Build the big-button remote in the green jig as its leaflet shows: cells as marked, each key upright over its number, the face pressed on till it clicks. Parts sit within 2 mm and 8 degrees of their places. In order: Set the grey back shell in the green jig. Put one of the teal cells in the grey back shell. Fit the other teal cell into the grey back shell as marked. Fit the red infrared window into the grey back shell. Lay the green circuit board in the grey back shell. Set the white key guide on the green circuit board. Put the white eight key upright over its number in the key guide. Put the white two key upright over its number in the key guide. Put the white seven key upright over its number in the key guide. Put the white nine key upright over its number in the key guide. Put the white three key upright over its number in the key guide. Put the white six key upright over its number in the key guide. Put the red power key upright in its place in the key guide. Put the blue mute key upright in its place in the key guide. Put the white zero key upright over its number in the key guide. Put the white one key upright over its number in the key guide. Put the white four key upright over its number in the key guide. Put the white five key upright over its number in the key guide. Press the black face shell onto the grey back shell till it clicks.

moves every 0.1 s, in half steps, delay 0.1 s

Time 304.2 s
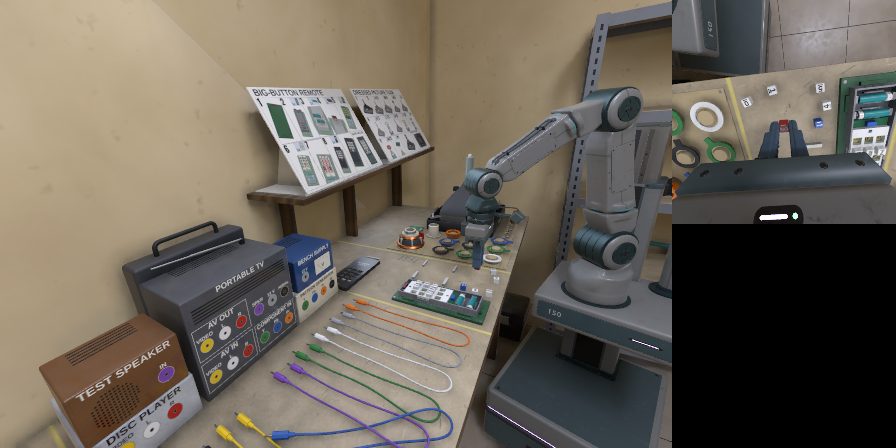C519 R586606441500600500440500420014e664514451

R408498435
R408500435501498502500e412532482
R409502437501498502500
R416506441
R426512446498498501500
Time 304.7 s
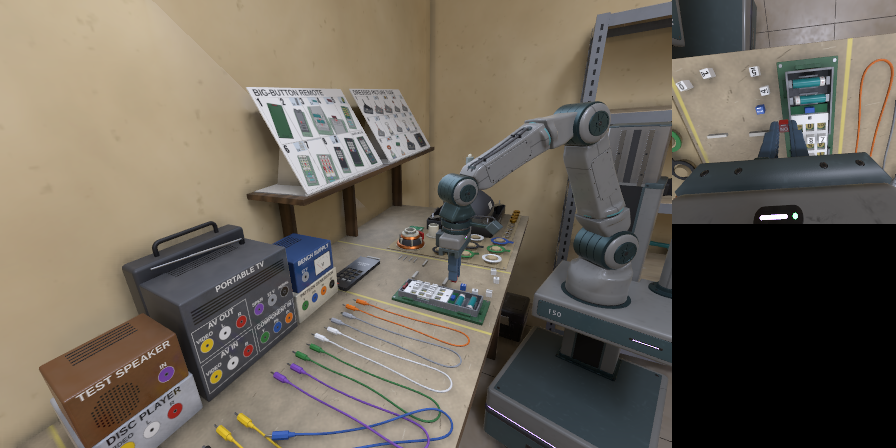C519 R563606425500600501441500419014e643522446

R448518463
R472520481
R490514493501500502500
hold
hold
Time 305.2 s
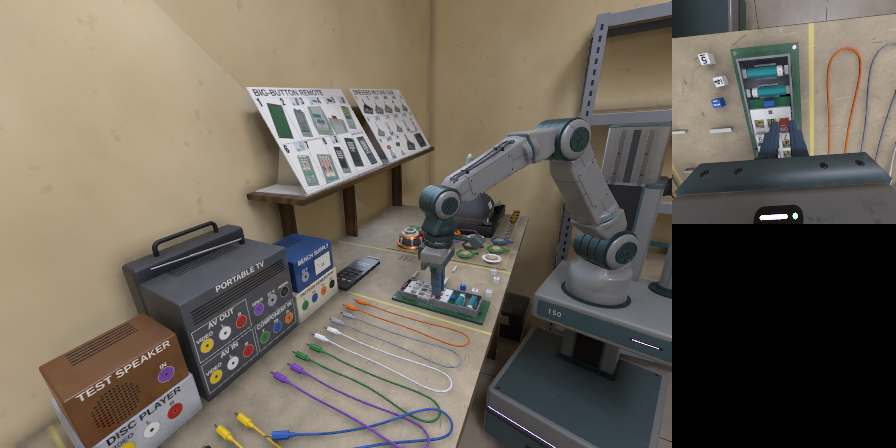C519 R554609418500600500442500419014e635527443

hold
R501504502
R501508502498500499500
R501512502
R500512500
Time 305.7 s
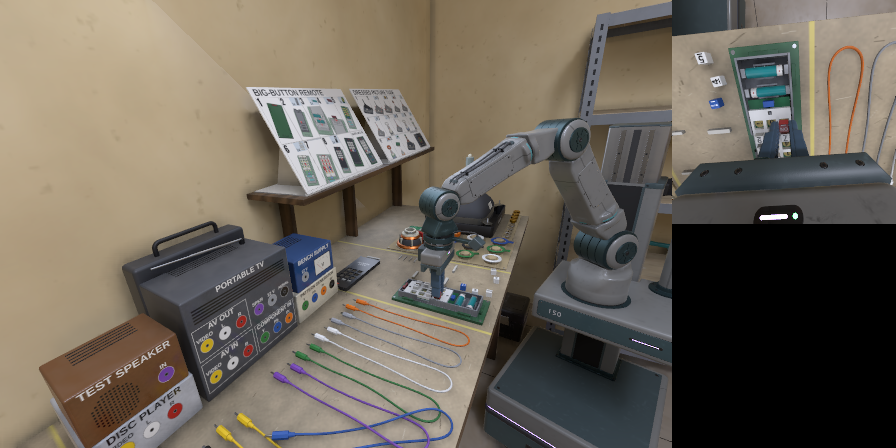C519 R554611419500600499441499419014e635527443

R502508499
hold
hold
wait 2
R500500500500500500505
hold
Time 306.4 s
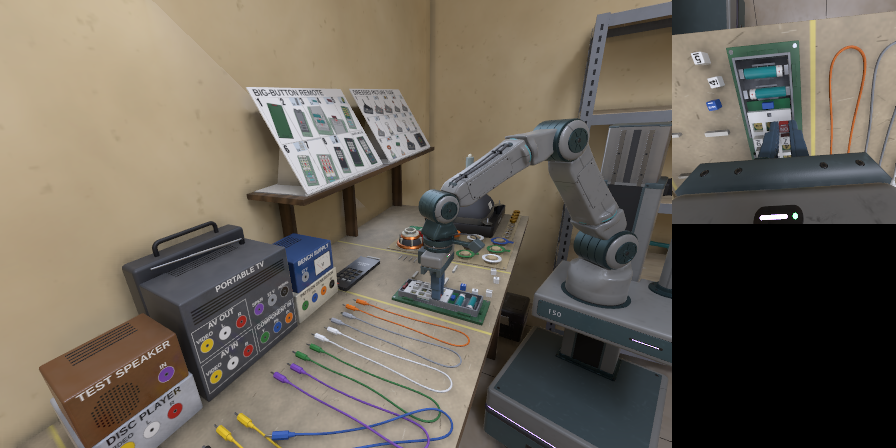C519 R554612418500600499442499419014e634527443

hold
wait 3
R500492500
R501484502
R505480505
R513484509500498500500
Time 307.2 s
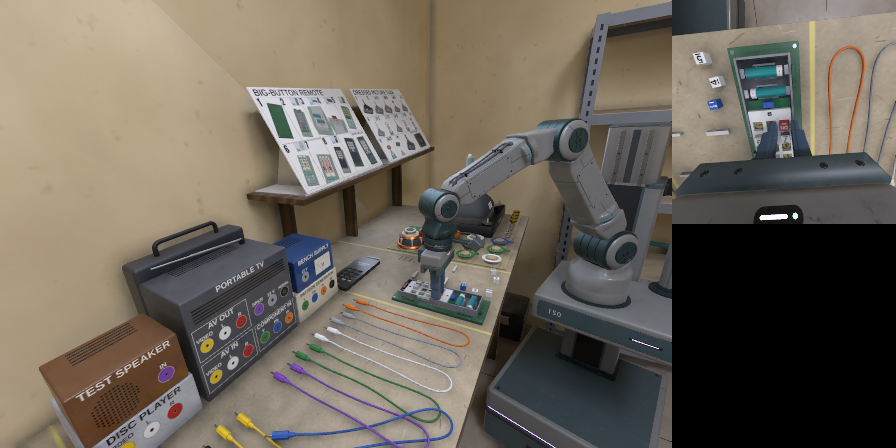C519 R554610419500600499442499419019e635526443

R531490522
R552492535502496499503
R573496550502496499500
R581500556500496500500
R578508555500496500500
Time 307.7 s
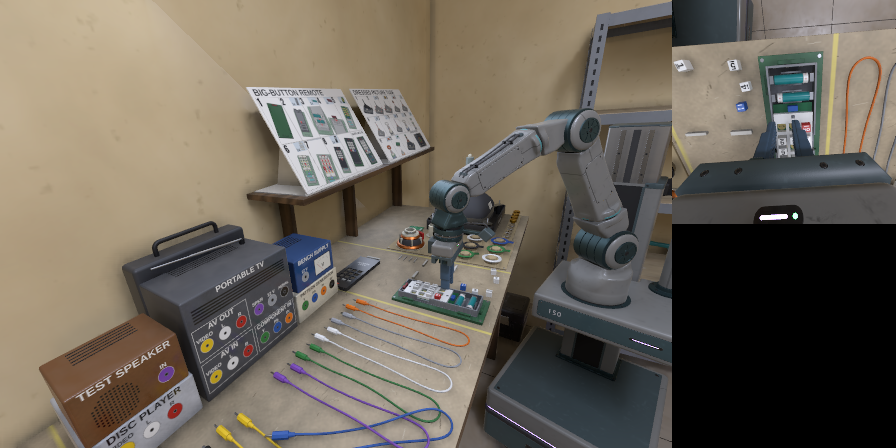C519 R566608426500600500444500417022e648519448

R567516545500496500500
R544522529
R521522517
R505516505
hold
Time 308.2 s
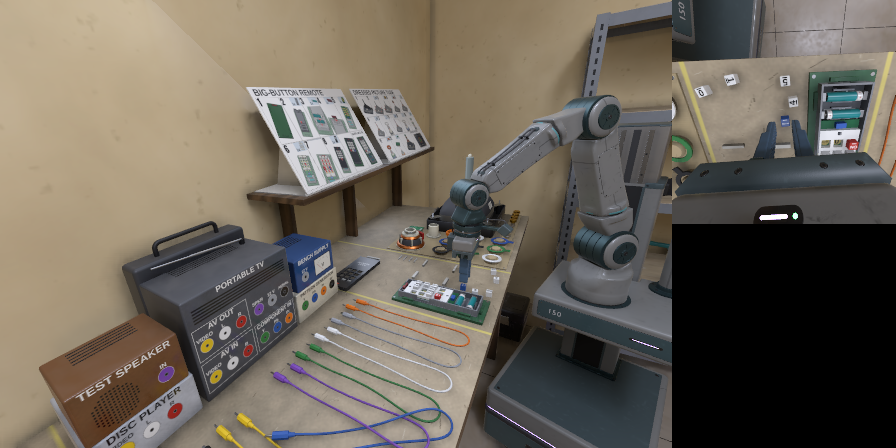C519 R578612435500600500445499416022e656516450

hold
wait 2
R498502499500498500500
R496506499500496500500
R493514498500494500500
R496518499
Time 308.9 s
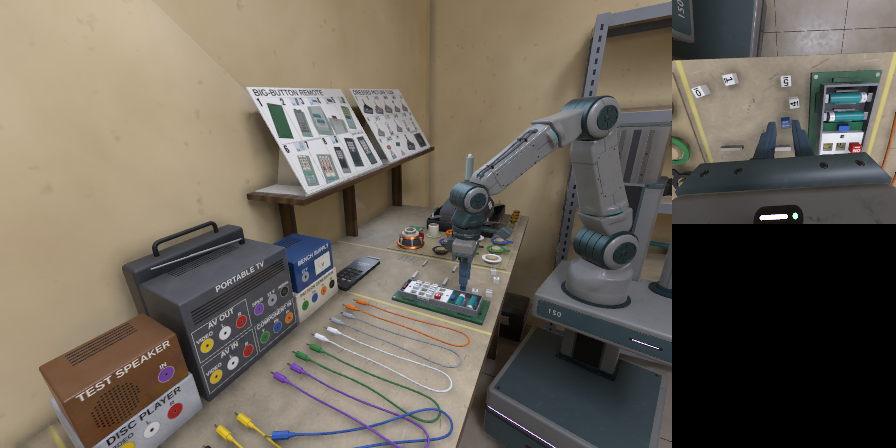C519 R577613434500600500447500415022e654517450

R498516499502496499500
R500512500
R499506498500500500500
R500502500
hold
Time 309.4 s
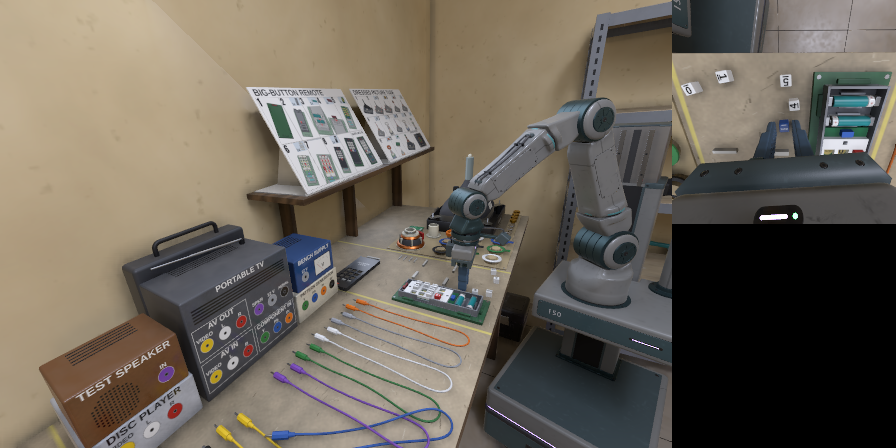C519 R577617434500600500448500414022e653517450

hold
R500500500500500500490
hold
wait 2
R500496500
R500492500
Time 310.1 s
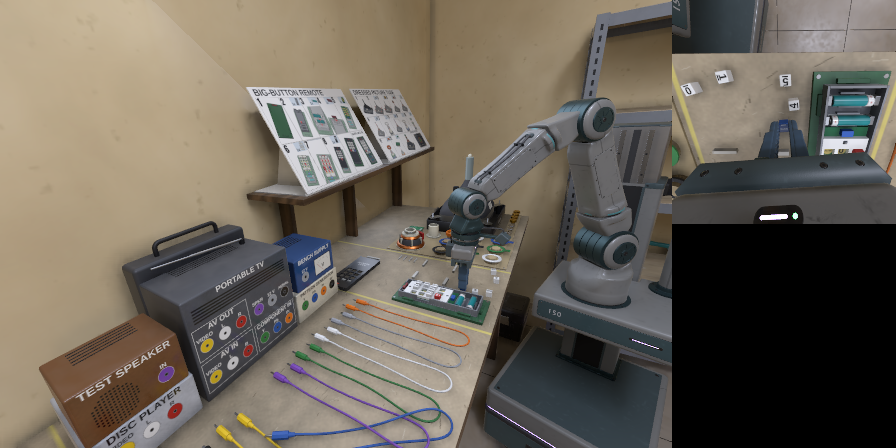C519 R576617434500600500448500414014e653517450

R500484500
R500478500
R498472501
R498472499
R488470493500502500500
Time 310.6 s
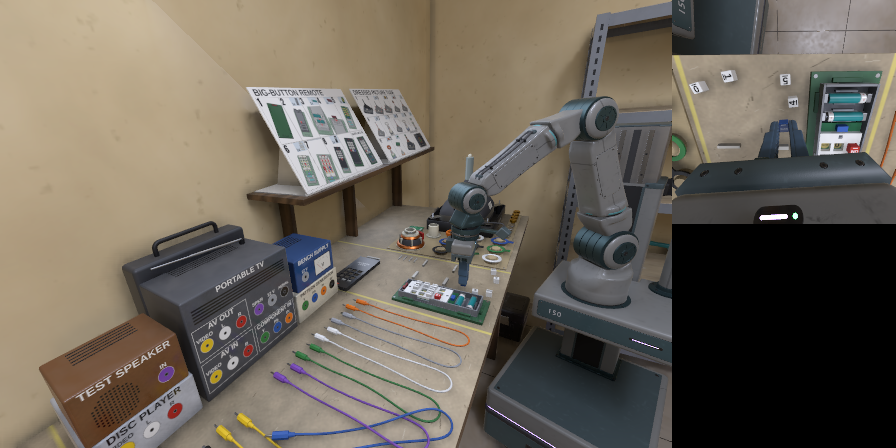C519 R576612434500600500448500414014e655516450

R473468487500504500500
R462472482500504500500
R462484482500504500500
R468494484500504500500
R476500488500504500500
